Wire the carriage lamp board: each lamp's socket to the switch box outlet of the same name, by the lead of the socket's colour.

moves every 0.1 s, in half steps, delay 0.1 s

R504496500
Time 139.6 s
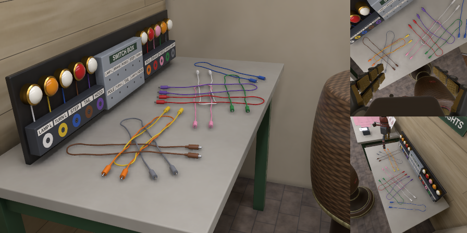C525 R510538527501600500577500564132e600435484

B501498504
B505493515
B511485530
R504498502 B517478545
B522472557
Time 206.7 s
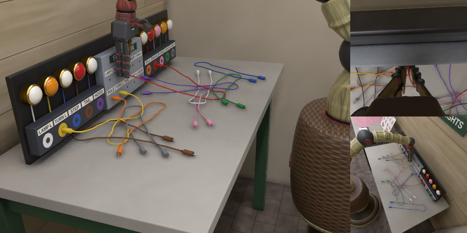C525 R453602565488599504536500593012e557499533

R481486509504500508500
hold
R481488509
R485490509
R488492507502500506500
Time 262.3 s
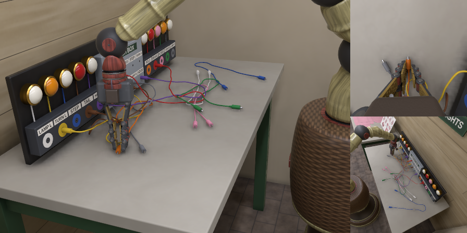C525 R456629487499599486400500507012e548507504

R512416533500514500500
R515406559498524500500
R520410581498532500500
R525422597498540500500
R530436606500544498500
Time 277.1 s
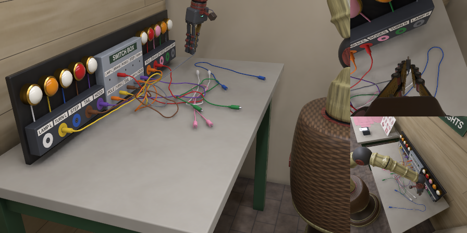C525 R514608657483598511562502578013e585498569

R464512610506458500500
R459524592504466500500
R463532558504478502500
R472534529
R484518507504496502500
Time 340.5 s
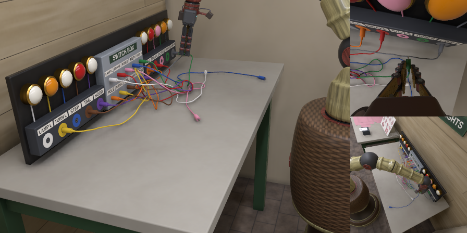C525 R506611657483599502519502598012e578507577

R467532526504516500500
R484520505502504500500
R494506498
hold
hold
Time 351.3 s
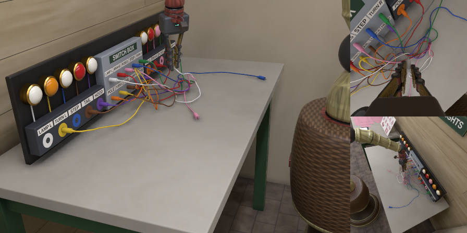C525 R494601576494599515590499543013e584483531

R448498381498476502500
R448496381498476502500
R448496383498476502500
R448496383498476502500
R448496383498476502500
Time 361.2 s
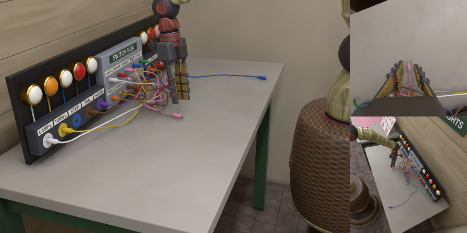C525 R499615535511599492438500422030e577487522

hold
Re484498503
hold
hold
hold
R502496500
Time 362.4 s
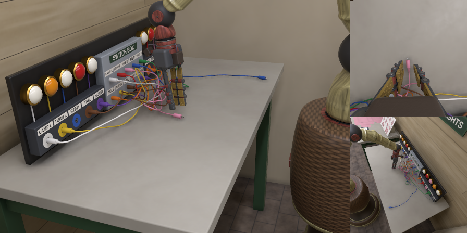C525 R496622538512599492444500417030e572490524

R498538504500496502500
R502518502
hold
hold
R502500500500500500477
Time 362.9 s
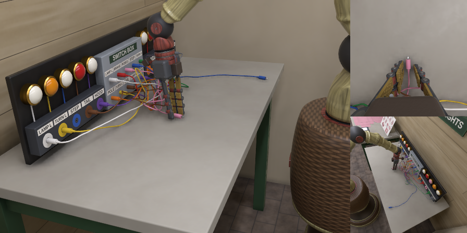C525 R495629538511599493446500416030e567494525

hold
hold
hold
hold
R504500500
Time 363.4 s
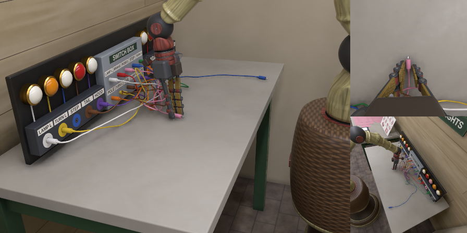C525 R495630539511599493446500416016e567494525

hold
hold
hold
hold
hold
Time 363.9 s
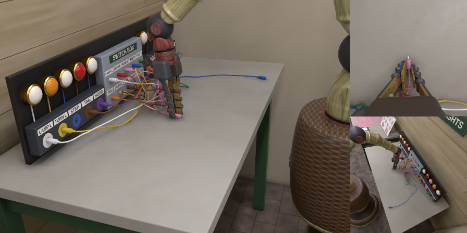C525 R495630538511599493446500416012e567494525

hold
R504480500
R504460500
R502436500
R502424502500502500500
R504416504500506500500
R506418508498514500500
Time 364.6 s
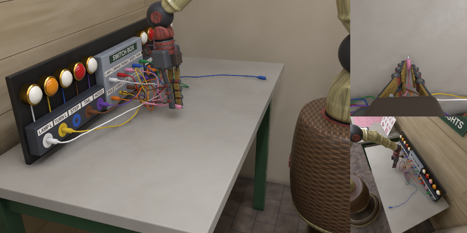C525 R495619538511599493446500416012e572490524

R511434519498536500500
R514456531500560500500
R518476539500574500500
R518484543500578500500
R520488541500580500500
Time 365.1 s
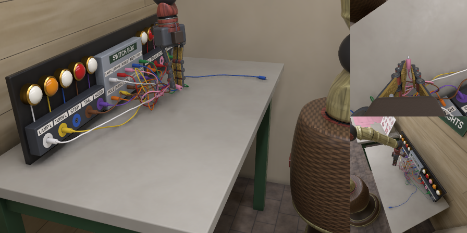C525 R497605544507599489418500442012e580484525

R520488541500580500500
R520488541502580500500
R518490541502578500500
R518490541502578500500
R518488541500580500500
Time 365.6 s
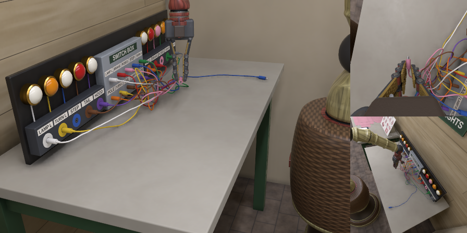C525 R502603554498599487400500510012e587481528

R520490541500580500500
R520490543500580500500
R520494541500580498500
R520496541502580498500
R518498541502580498500
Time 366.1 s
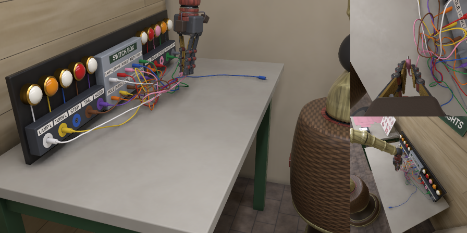C525 R506602565491599491431500573013e593479529

R520500541502580500500
R520502541500580500500
R520504541500580500500
R520506543500580500500
R520508541500580500500
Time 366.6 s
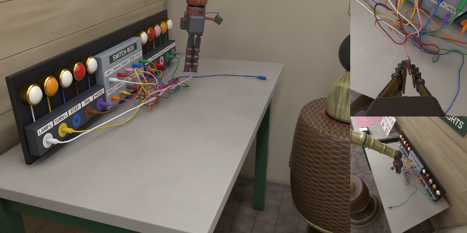C525 R511603575488599500496500600013e596478530

R520508541500580500500
R520506541500582498500
R520506539500582498500
R520508539500580500500
R520508541500580500500
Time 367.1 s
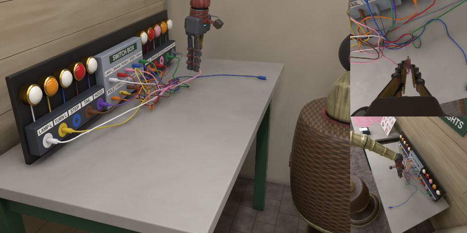C525 R515605586492599507563500578012e595479533

R520506545500578500500
R506502566500562500500
R493500590502540502500
R472494611504498502500
R458490618506458502500
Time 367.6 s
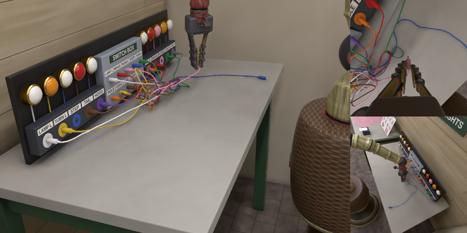C525 R517607601497599510595500530012e591483540

R447488621508434502500
R446492619508428502500
R444500617508426504500
R446508613506428504500
R446522603506436504500
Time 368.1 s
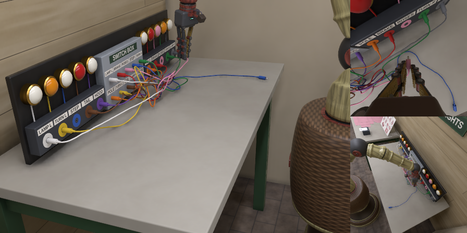C525 R504607632490599510569500573012e581494558

R449534585506448506500
R461542554504466504500
R473538527504484502500
R486522507
R494506502504498502500
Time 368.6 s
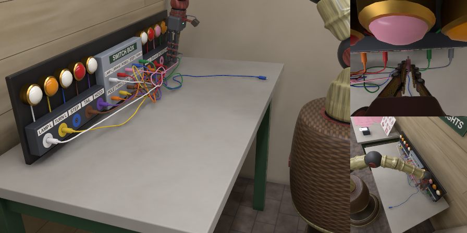C525 R493616651484599505537501593012e572510574

hold
hold
hold
hold
hold
R496494496
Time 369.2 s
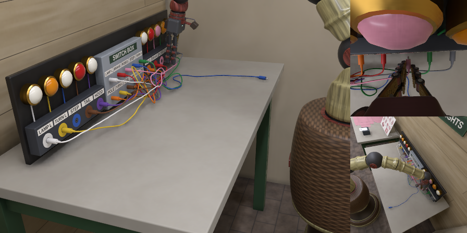C525 R492618651483598506537500593012e571511574

R490494495502498500500
R486494495
R488494497
R490494499
R492494500500498502500
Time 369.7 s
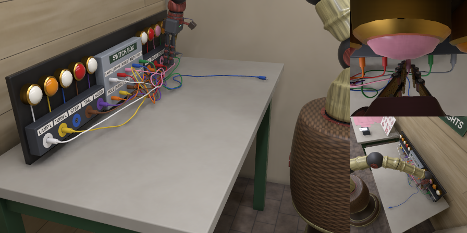C525 R490617651484598507536500593012e570512575

R492490500502498504500
R490488501504498506500
R490488501506500508500
R490486501505500510500
R488484503505500510500
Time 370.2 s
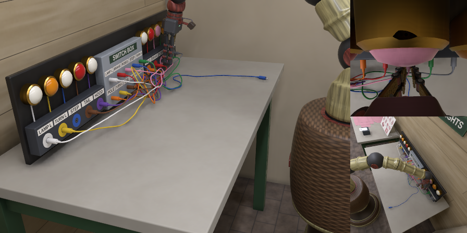C525 R489617652481598507536501593012e570513575

R484482503
R482480505
R482482505506500506500
R484480505506500508500
R480480507
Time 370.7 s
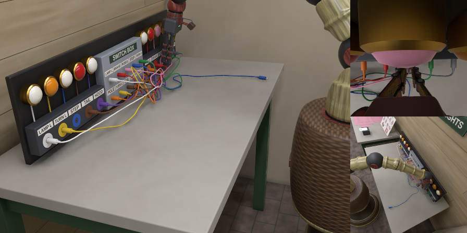C525 R488617652479598507536501593013e570513575

R480482507
R480484505
R484488505
R488490503504500506500
R492492502504500504500
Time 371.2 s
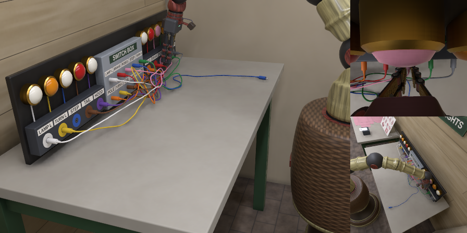C525 R488617652479597507536501593013e569513575

R496494500504500502500
R500496498
R504498496
R504498496502500500500
hold
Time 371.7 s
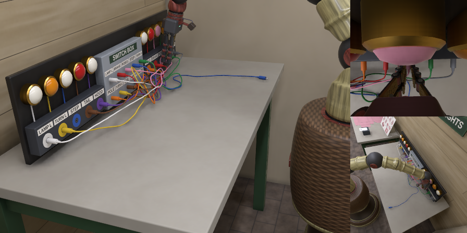C525 R488617652478597508536500593013e570512574

hold
R502498496500500500517
R500498496
hold
hold
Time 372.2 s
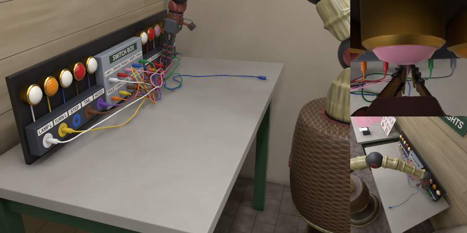C525 R488617652478597508536501593013e570512574

hold
hold
hold
hold
hold
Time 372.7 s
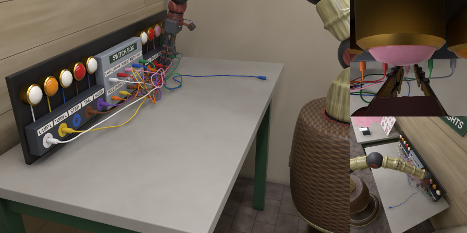C525 R488617652478597508536500593030e570512574

hold
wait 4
R500494494
hold
hold
hold
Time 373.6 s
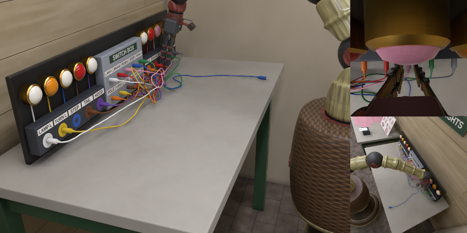C525 R487617652478597508536500593030e570511574

R510480495
R522462491500504500500
R543446484500520500500
R563448477500540500500
R575466476498560500500
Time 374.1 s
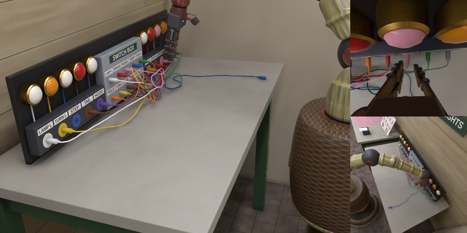C525 R493610650479597510544500590030e574506571

R579488476498572498500
R579504478496580498500
R577502478496580498500
R579500476496582498500
R579498476498582498500
